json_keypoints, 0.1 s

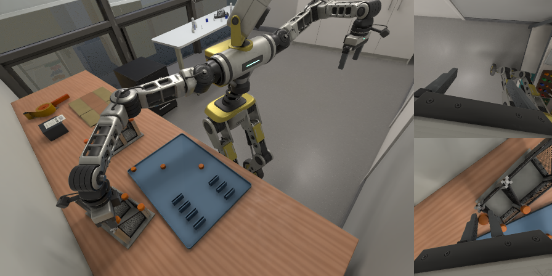R 249 -737 979, -2 -16 -99, -99 15 0, 24. L 300 431 1069, 0 0 -100, 0 -100 0, 110. Base. Camera 676 -583 1551, -63 34 -70, 58 80 -13
{"right": {"points": [251.5, -717.5, 1097.2, 270.2, -740.5, 978.9, 226.9, -733.8, 978.8]}, "left": {"points": [300.1, 430.8, 1189.1, 300.4, 365.8, 1069.1, 300.1, 495.8, 1069.1]}, "base": [0.0, 0.0, 0.000]}

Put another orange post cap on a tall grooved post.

{"right": {"points": [257.1, -733.6, 1095.4, 263.5, -755.5, 977.2, 243.7, -752.7, 977.2]}}
